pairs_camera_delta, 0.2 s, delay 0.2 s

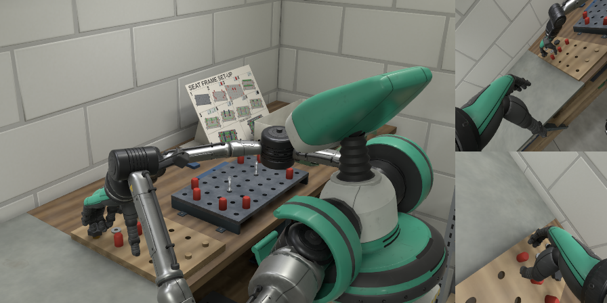R -291 201 1360, -1 91 41, -98 -8 17, 54, tips 15 12 124, 24 81 125, 6 81 125, -10 40 66, -22 39 60. L -203 160 975, -1 92 40, 62 32 -72, 96, tips 15 12 123, 21 -106 124, 4 -106 125, -13 -107 122, -28 -104 102. Base. Camera 804, 1 -92 -40

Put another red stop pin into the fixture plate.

R: position x=+0 y=+24 z=+12 grip=-32 thumb thumb_x=+0 thumb_y=+17 thumb_z=+0 index index_x=+0 index_y=-18 index_z=+0 middle middle_x=+0 middle_y=-19 middle_z=+0 ring ring_x=+0 ring_y=+0 ring_z=+0 little little_x=+0 little_y=+0 little_z=+0 | base forward=+0 left=+0 turn_left=+0.0
